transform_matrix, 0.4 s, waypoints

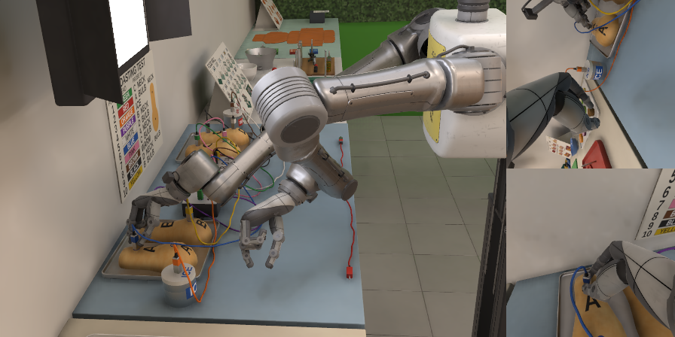R 822 156 64, 26 51 -82, 86 -51 -4, 6, tips 16 36 134, 17 67 136, 7 49 67, -11 46 60. L 504 301 107, 0 66 -75, -100 1 0, 12, tips 15 -31 134, 16 -71 135, 7 -47 80, -11 -44 71. Base. Camera 355 1358 801, 13 -90 -41, -99 -12 -5
right matrix: 0.435 0.862 0.261 0.822 0.693 -0.505 0.514 0.156 0.575 -0.043 -0.817 0.064; gripper: 0.006; thumb: 0.016 0.036 0.134; index: 0.017 0.067 0.136; middle: 0.007 0.049 0.067; ring: -0.011 0.046 0.060
left matrix: -0.008 -1.000 0.003 0.504 -0.749 0.008 0.663 0.301 -0.663 0.003 -0.749 0.107; gripper: 0.012; thumb: 0.015 -0.031 0.134; index: 0.016 -0.071 0.135; middle: 0.007 -0.047 0.080; ring: -0.011 -0.044 0.071
base: 0.000 0.000 0.000

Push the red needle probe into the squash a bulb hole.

right matrix: 0.435 0.862 0.261 0.822 0.694 -0.505 0.513 0.156 0.574 -0.042 -0.818 0.064; gripper: 0.013; thumb: 0.015 0.031 0.134; index: 0.016 0.070 0.135; middle: 0.006 0.048 0.074; ring: -0.011 0.044 0.071
left matrix: -0.003 -1.000 0.005 0.504 -0.747 0.006 0.665 0.302 -0.665 -0.002 -0.747 0.107; thumb: 0.015 -0.030 0.134; middle: 0.007 -0.048 0.080; ring: -0.011 -0.043 0.071
